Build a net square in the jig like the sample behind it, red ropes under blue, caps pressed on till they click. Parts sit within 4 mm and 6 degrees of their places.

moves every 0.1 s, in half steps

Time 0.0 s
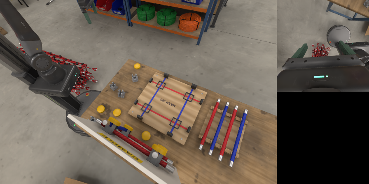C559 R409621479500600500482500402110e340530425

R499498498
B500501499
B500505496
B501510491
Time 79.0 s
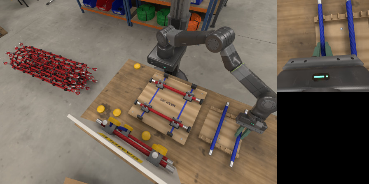C559 R612698289471584454416500554014e591622395

hold
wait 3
R500482502
R500464502
R499442504
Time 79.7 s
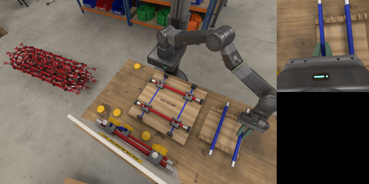C559 R612693289471584455416500554014e591621396

R495428507
R483428512
R468442522
R448462535
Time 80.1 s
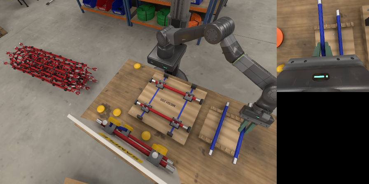C559 R607679293471584454415500553014e587612400

R431478545
R418490553
R414496557500502500500
R410498558
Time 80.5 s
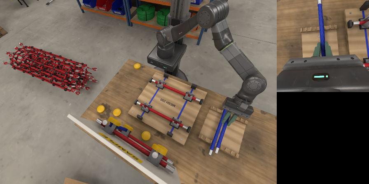C559 R589678304471584454416500554014e576595408

R410498558
R410496558
R413498559
R413498559
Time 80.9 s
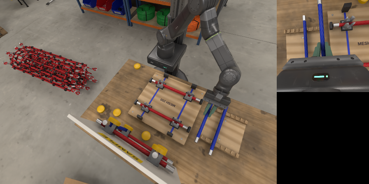C559 R570678316471584454416500554014e565583417

R412498557
R414498555
R420498552
R435502544
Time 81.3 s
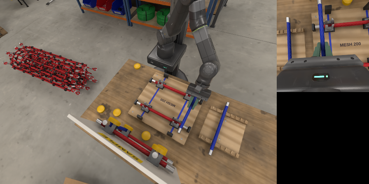C559 R552678328471584454416500554014e555575426

R450510534
R470520520
R485528510
R495522505
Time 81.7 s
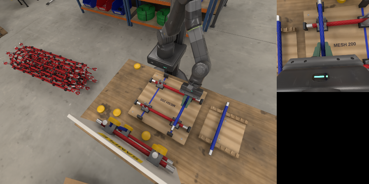C559 R546683332470584455416500554014e552574426

R498510502
R498502502
hold
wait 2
R500500502
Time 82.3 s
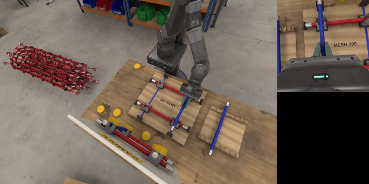C559 R546684332471584455416500554014e552574426

R500504502500498500500
R500510502
R498516502
R498520502
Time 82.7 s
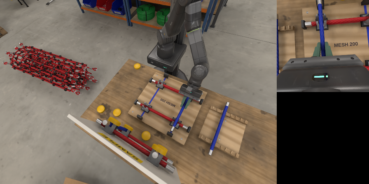C559 R546687332471584454415500553014e552575424

R500520502
R500516502
R498510502500500500518
R498504502
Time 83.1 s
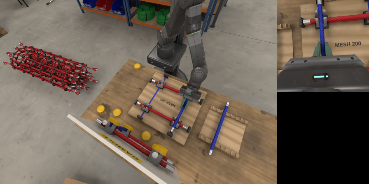C559 R546691332471584455415500553014e553577422

hold
hold
hold
hold
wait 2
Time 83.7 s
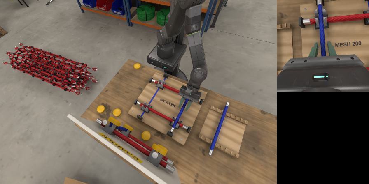C559 R546691332471584455415500553032e553577421

R501484506
R503466508
R507444511
R514434512
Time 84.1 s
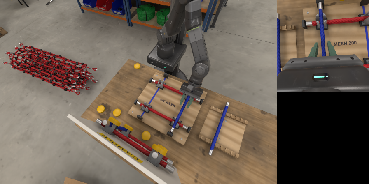C559 R547682333471584454415500553032e552574426

R527438503
R541452489500500498506
R559474469502500498500
R571490455504500498500
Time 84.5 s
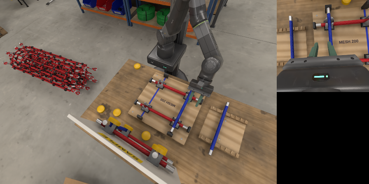C559 R558674329472585455415500553032e555573430

R582500445504500498500
R588504443504500498500
R588514445504500498500
R584526445504500498500
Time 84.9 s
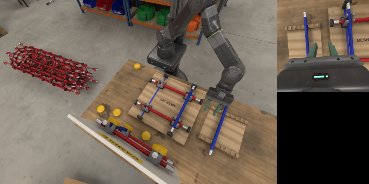C559 R577676316473587458416500554038e565581419

R576538448504500498500
R567546455501500496500
R550540468501500496500
R534530480
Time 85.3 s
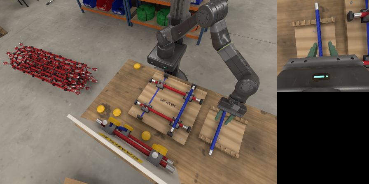C559 R591685307475588461416500554038e575594408

R521518487
R511508495
R504502500
hold
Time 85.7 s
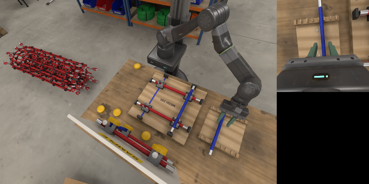C559 R593688305475588460416500554038e577597406

hold
hold
R498508498
R495522495
R493534493
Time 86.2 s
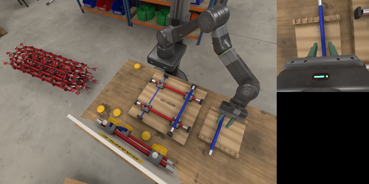C559 R593691304475588460416500554038e577598405

R493536493
R493530493
R496520497
R498510500
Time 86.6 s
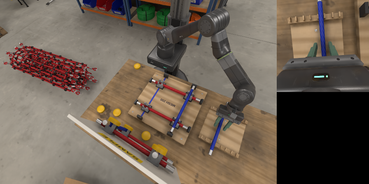C559 R592697303475588460416500554038e578602402

hold
R498498502
R498498502500500500462
hold
hold
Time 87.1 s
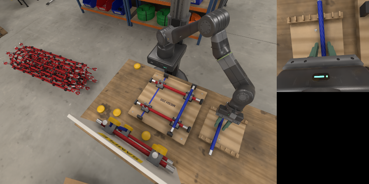C559 R592698303475588460416500554019e578602402

hold
hold
hold
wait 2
R500484500
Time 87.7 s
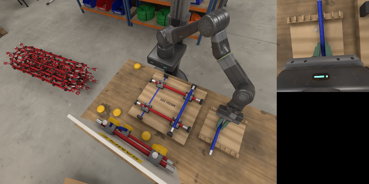C559 R591698303475588461416500554014e578602402

R500464500
R498440502500500500500
R493428507
R482430514
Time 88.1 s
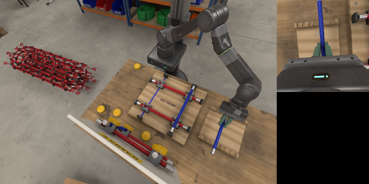C559 R591685303475588460416500554014e576598405

R467442522
R446462535
R429480547
R418492555
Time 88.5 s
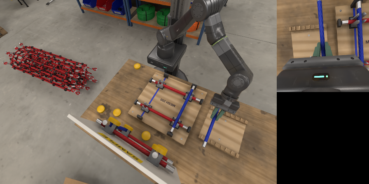C559 R578678311475588460416500554014e569587412

R412496557
R411498560
R411498560
R411498560
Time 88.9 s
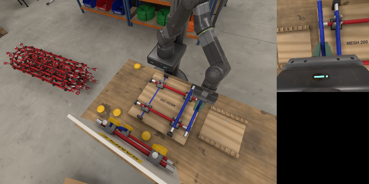C559 R558678324475588460416500554014e558578422

R410498558
R410498558
R411498559
R411498560
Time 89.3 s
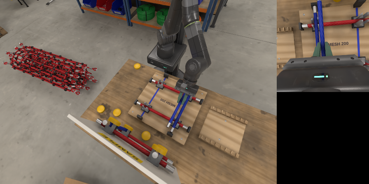C559 R538678337475588460415500553014e548571431

R411496559
R410496558
R410498558
R412500557
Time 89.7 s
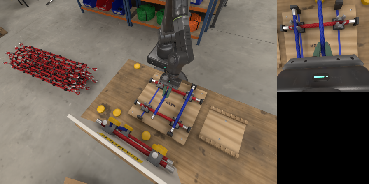C559 R518678349475588460415500553014e540567440

R418500555
R431502545
R448508535
R468520520
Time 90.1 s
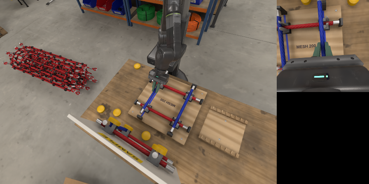C559 R505680358475588460416500554014e535565446

R485528512
R497522504
R498512502
hold
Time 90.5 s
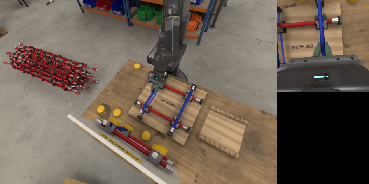C559 R503684359475588461416500554014e534566442

hold
hold
R500502500
R500506500
R500510502
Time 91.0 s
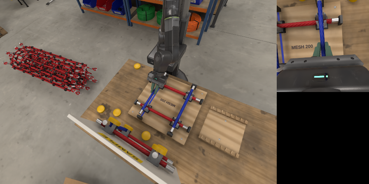C559 R503685358475588461416500554014e534566441

R500514502
R500518502
R500520502
R500518502
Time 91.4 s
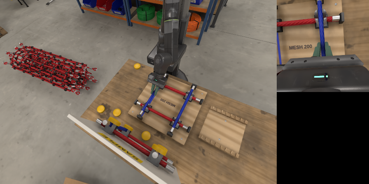C559 R504689359475588461416500554014e533567438

R500512502500500500518
R500506502
hold
hold
